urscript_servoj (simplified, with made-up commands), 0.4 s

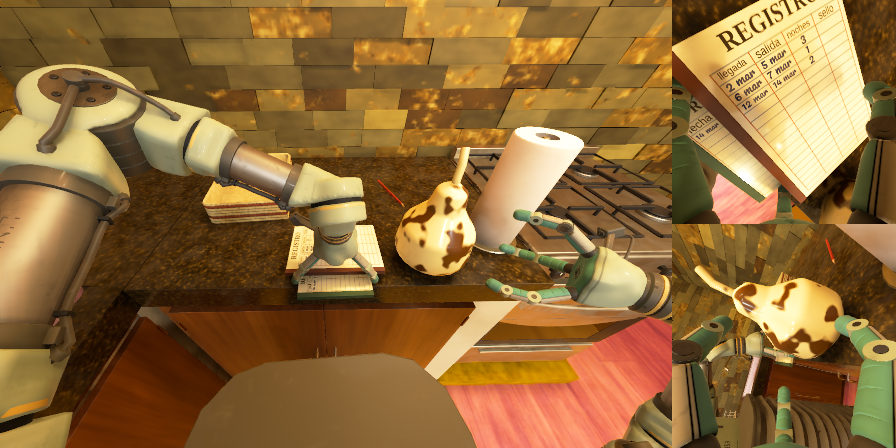R joints -1 35 55 132 -104 103 -50, 352 -337 130, 69 71 -16, -19 -4 -98, 124, tips 0 -70 147, 61 35 147, -61 35 146. L joints 113 7 -110 115 -120 83 82, 443 -31 22, 34 -2 -94, 94 -6 34, 142, tips 0 95 139, 88 -49 135, -86 -49 137. Torso joints 343. Camera 108 -8 435, 74 -5 -67, -7 -100 0
right: servoj([-0.0213, 0.6107, 0.9562, 2.3073, -1.8102, 1.7907, -0.8671])
right: rq_move(32)
right: set_thumb([0.000, -0.070, 0.147])
right: set_index([0.061, 0.035, 0.147])
right: set_middle([-0.061, 0.035, 0.146])
left: servoj([1.9733, 0.1205, -1.9140, 2.0094, -2.0915, 1.4539, 1.4234])
left: rq_move(0)
left: set_thumb([0.000, 0.095, 0.139])
left: set_index([0.088, -0.049, 0.135])
left: set_middle([-0.086, -0.049, 0.137])
set_torso([0.343])

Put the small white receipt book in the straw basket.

right: servoj([-0.0209, 0.6111, 0.9551, 2.3065, -1.8107, 1.7904, -0.8671])
right: rq_move(31)
right: set_middle([-0.060, 0.036, 0.146])
left: servoj([1.9657, 0.1197, -1.9194, 2.0152, -2.1044, 1.4502, 1.4353])
left: set_thumb([0.000, 0.082, 0.144])
left: set_index([0.070, -0.041, 0.144])
left: set_middle([-0.063, -0.037, 0.147])
